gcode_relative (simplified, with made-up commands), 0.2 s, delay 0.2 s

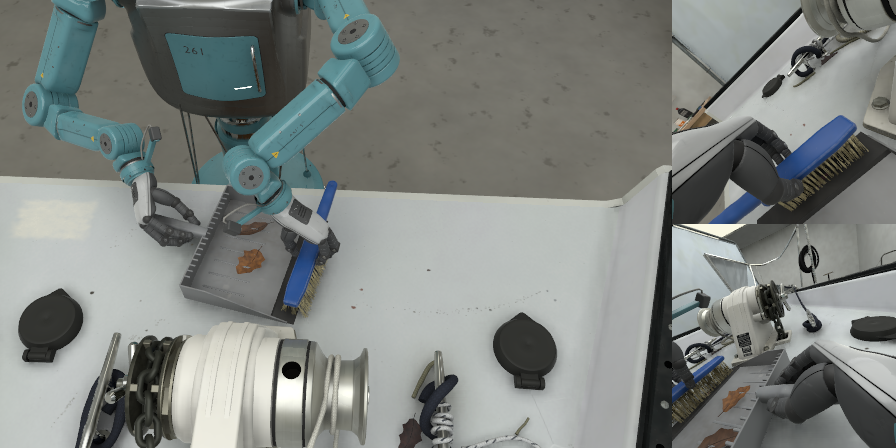R 552 -3 849, 21 84 -50, 97 -25 0, 17, tips 15 30 125, 20 61 125, 4 62 125. L 607 234 862, 0 0 -100, -21 -98 0, 31, tips 15 -22 124, 21 -68 126, 4 -69 125. Camera 1185 303 1795, -57 -2 -82, -5 100 1

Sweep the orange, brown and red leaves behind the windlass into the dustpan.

T1 G91 G1 X0.0 Y0.0 Z0.0 A0.0 B0.0 C0.0 S2.2
T2 G91 G1 X-4.5 Y-20.9 Z0.8 A0.0 B0.0 C0.0 S16.0
